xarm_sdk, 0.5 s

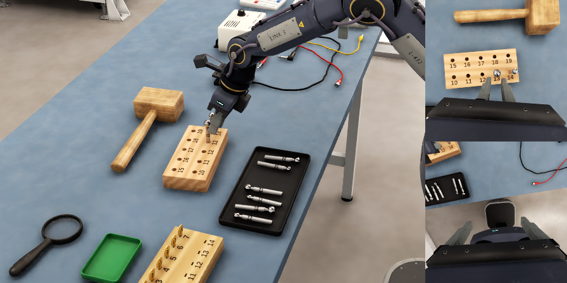R 375 38 291, 0 0 -100, 0 -100 0, 110. L 617 254 89, 37 1 -93, 2 -100 0, 22. Camera 60 1336 872, 38 -73 -56, -90 -44 -5
right.set_servo_cartesian([375.4, 38.0, 291.1, 179.9, 0.1, 0.0])
right.set_gripper_position(850)
left.set_servo_cartesian([616.6, 253.7, 89.0, -180.0, -21.8, 1.3])
left.set_gripper_position(167)

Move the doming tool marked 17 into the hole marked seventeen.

right.set_servo_cartesian([375.3, 38.0, 291.1, 180.0, 0.1, 0.0])
left.set_servo_cartesian([622.0, 253.9, 76.5, -180.0, -21.8, 1.3])
